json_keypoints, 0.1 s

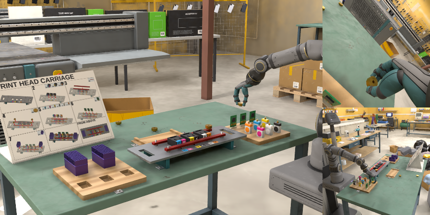R 538 -35 921, 1 0 -100, 100 0 1, 18, tips 13 23 104, 20 55 105, 5 53 105. Base. Camera -734 1276 1390, 79 -55 -26, -57 -82 -1
{"arm": {"points": [536.1, -34.8, 1040.8, 518.3, -34.9, 920.6, 556.8, -34.9, 921.0], "thumb": [12.6, 23.0, 104.5], "index": [20.4, 54.8, 105.4], "middle": [5.1, 53.3, 105.4]}, "base": [0.0, 0.0, 0.000]}

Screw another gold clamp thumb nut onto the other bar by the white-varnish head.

{"arm": {"points": [495.5, -1.2, 1048.5, 483.5, -0.9, 928.5, 507.3, -0.9, 928.5], "thumb": [13.7, 37.3, 100.8], "index": [19.3, 47.3, 103.4], "middle": [5.1, 46.9, 102.9]}, "base": [0.0, -0.2, 0.000]}
